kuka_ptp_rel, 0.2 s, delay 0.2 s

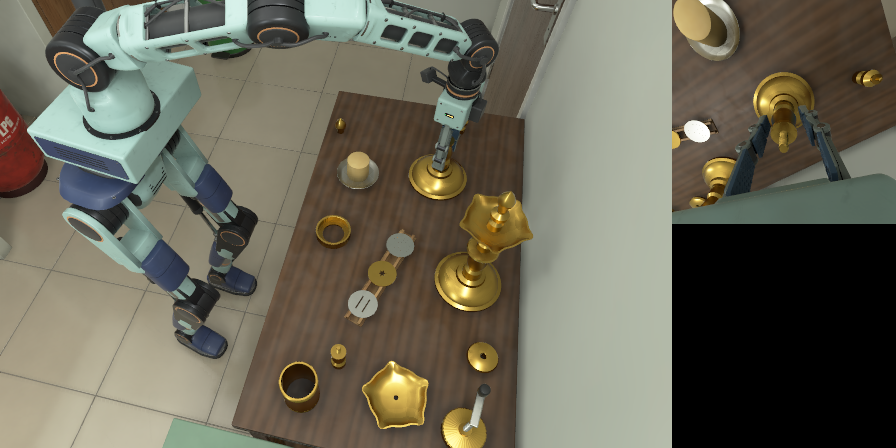R joints -8 67 31 54 -31 66 -135, 651 238 96, 0 0 -100, 19 98 0, 52. Torso joints 406. Base. Camera 676 -526 932, -19 51 -84, 94 34 -1

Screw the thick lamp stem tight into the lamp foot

PTP_REL {A1 -1.24, A2 -0.36, A3 -2.81, A4 -0.40, A5 2.83, A6 -0.37, A7 14.51}
GRIP(25.6)
